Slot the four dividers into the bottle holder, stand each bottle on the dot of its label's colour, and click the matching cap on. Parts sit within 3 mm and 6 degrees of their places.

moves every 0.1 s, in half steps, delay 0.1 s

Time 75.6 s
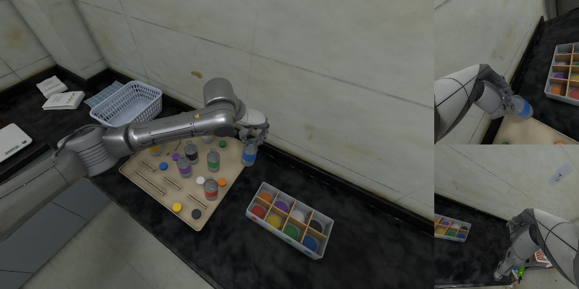C553 R569564228500600500582500558104t509490633i525612635m507613635r489613631e566541132 L529627342500600500404500474017t515469634i527436636m507434635r489453560e422593314

L554486408498504501500t503475492
L554490408498504501500t503475492
L554492408499504498500t503475492
L552494408499504498500t503475491
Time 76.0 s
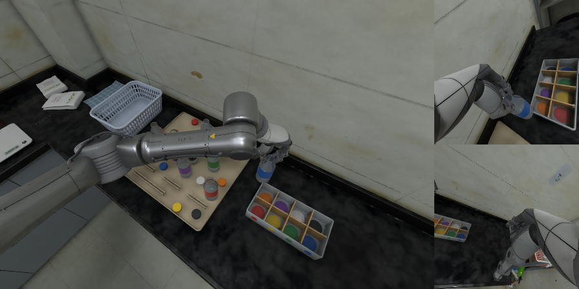C553 R569564228500600500582500558104t509490633i525612635m507613635r489613631e566541132 L541624323500600500403500477017t515469634i527436636m508434635r489453560e432595309

L552496408500504500500t503475491
L552494408500504500500t503475491
L552498408500504500500t503475492
L553498410499504498500t503475492
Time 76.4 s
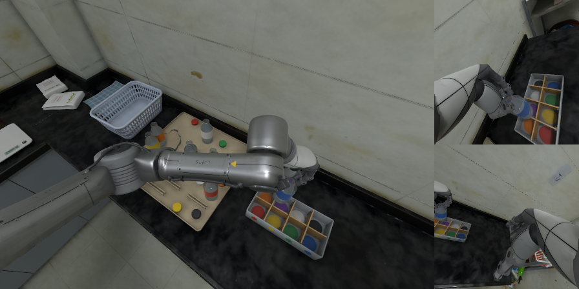C553 R569564228500600500582500558104t509490633i525612635m507613635r489613631e566541132 L553624304500600500402500479017t515468634i527436636m508434635r489453560e445597303

L553502410499504498500t503475492
L552502413t503475491e559498459
L546508420500502500500t503475491
L537510431t503475491
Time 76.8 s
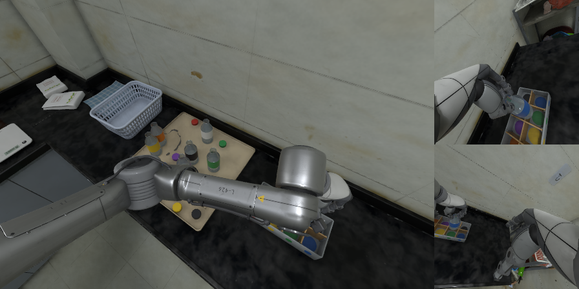C553 R569564227500600500582500558104t509490633i525612635m507613635r489613631e566541132 L565625285500600500402500481017t515469634i527436636m508434635r489453560e457598294

L526516451501502497500t503475492m499512494
L513518473t503475492
L503516490t503475492
Lt504475492
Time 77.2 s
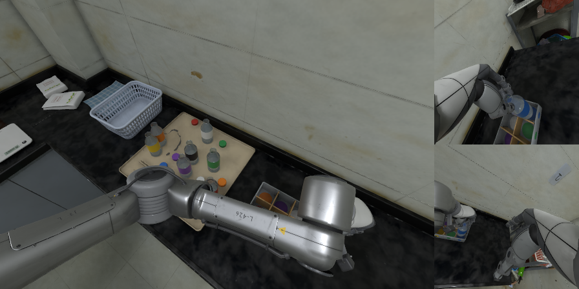C553 R569564227500600500582500558104t509490633i525612635m507613635r489613631e566541132 L571629276501600500402501482017t515469634i527436636m507434635r489453560e460600289

Lt504475491
hold
L497498499
hold
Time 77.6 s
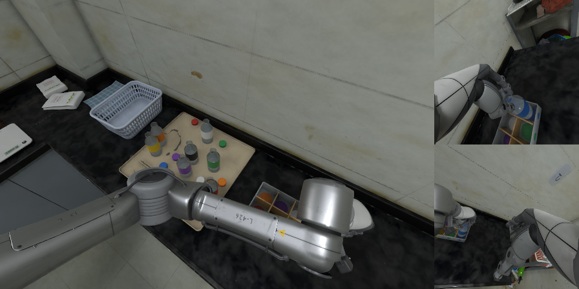C553 R569564227500600500582500558104t509490633i525612635m507613635r489613631e566541132 L571629276501600500402501482017t515469634i527436636m507434635r489453560e460600289

hold
L496498501
hold
hold
L496498500
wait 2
L500500500498500501500
L503502501496500500500
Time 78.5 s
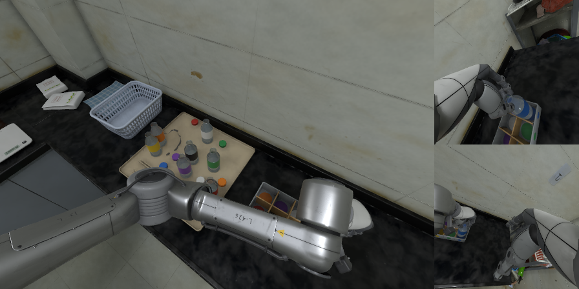C553 R569564227500600500582500558104t509490633i525612635m507613635r489613631e566541132 L570629276501600500402501482017t515469634i527436636m507434635r489453560e460600289

L502506499
L497508499
L497508499
L498510501
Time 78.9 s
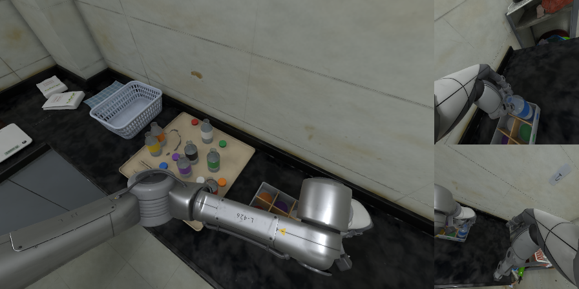C553 R569564227500600500582500558104t509490633i525612635m507613635r489613631e566541132 L571631276501600498402501482017t515469634i527436636m507434635r489453560e460601289

L497518499
L496524500
L496530501
L497534503
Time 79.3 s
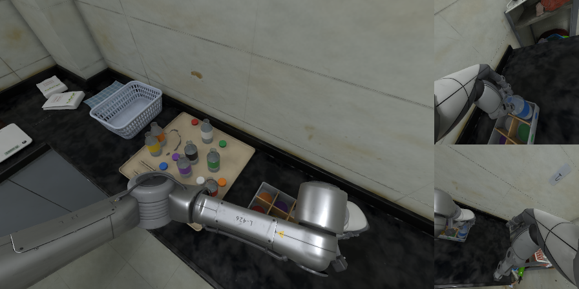C553 R569564227500600500582500558104t509490633i525612635m507613635r489613631e566541132 L571636276501600498402501482017t515469634i527436636m507434635r489453560e459603288

L496534501
L496532501
L496524501
L498514501
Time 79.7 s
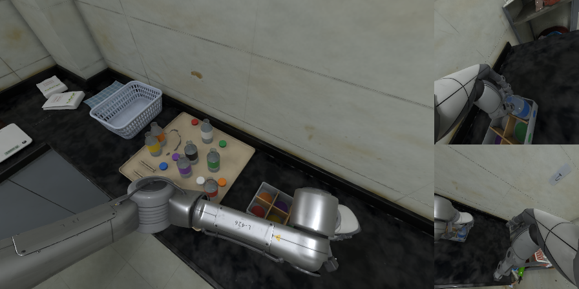C553 R569564227500600500582500558104t509490633i525612635m507613635r489613631e566541132 L571643276501600498402501482017t515469634i527436636m507434635r489453560e458606286

L497506499
hold
hold
hold
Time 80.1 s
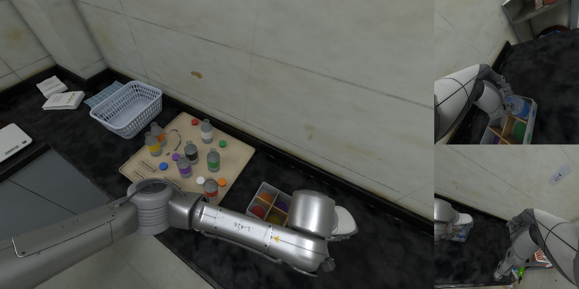C553 R569564227500600500582500558104t509490633i525612635m507613635r489613631e566541132 L571644276501600498402501482018t515469634i527436636m507434635r489453560e458606286

L498500501t503487497i498507498m499506498
Lt500499500i500500501m500501500
Lt500501500i500499500m500499500
hold
Lt500500499i500499499m500499499
L497498499i500499500m500499500
Lt499504500i500495500m500495500
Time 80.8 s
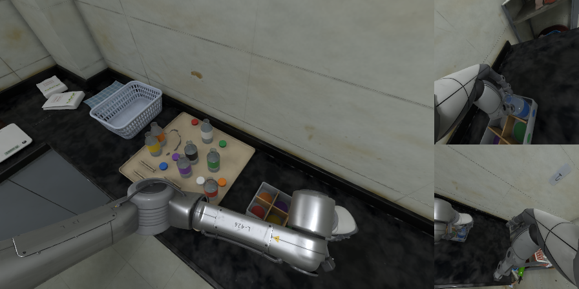C553 R569564227500600500582500558104t509490633i525612635m507613635r489613631e566541132 L571644276501600498402501482022t515471634i527434636m507432635r489453560e458606286

Lt499508500i499488499m500490500r500502505
Lt498510500i499487499m500488500
L497496499t498509500i499488500m500489500r500501506
L496484500i500492500r500501506
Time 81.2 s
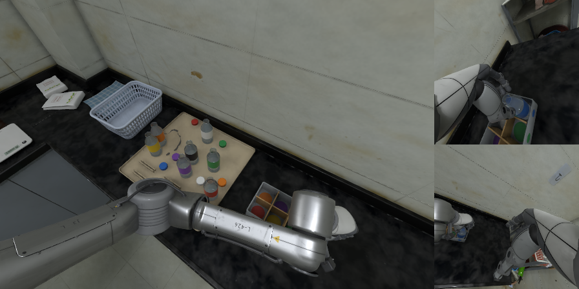C553 R569564227500600500582500558104t509490633i525612635m507613635r489613631e566541132 L571644276501600498402501482046t513481634i526420635m507419635r489455565e458606286

L496468501t500502500m500496500r500501505
L493448505i500498500r500501504
L485432512
L468424528500498500500
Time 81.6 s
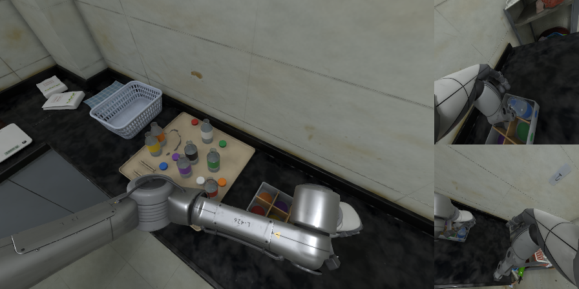C553 R569564227500600500582500558104t509490633i525612635m507613635r489613631e566541132 L570634278502600498402501482052t513483634i526415635m507415635r489456571e458603289

L450426543e472468548
L435440558501498502500
L428456567
L423470571499496503500
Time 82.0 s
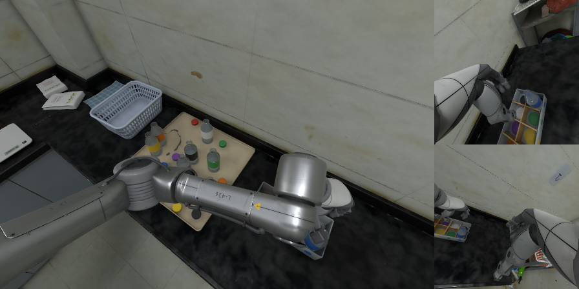C553 R569564227500600500582500558104t509490633i525612635m507613635r489613631e566541132 L556621291502600499402501480052t513483634i526415635m507415635r489456571e448598300

L422478574
L420486575501496502500
L420490575501496502500
L419496573499496503500
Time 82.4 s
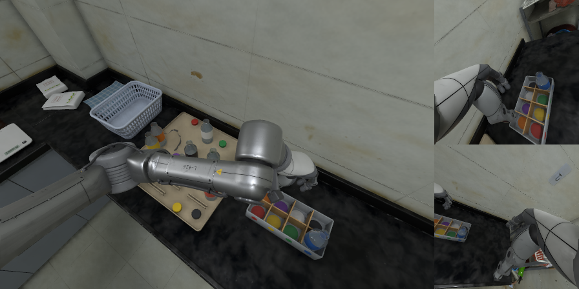C553 R569564228500600500582500558104t509490633i525612635m507613635r489613631e566541132 L541618305501600499403501478052t513483634i526415635m507415635r489456571e432597308

L419498573499496503500
L420500575501494502500
L422500574
L421504572500496500500
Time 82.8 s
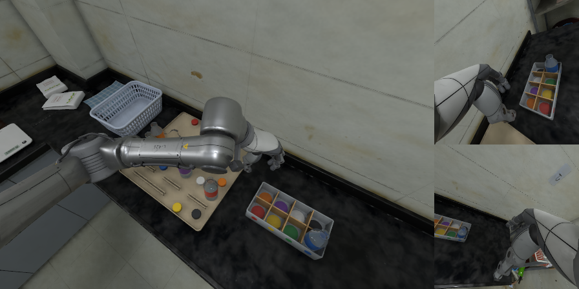C553 R569564228500600500582500558104t509490633i525612635m507613635r489613631e566541132 L524619321501600499403500475052t513483634i526415635m507415635r489456571e415596314

L421504572500496500500
L421508572501494502500
L423512571
L424518569501496502500
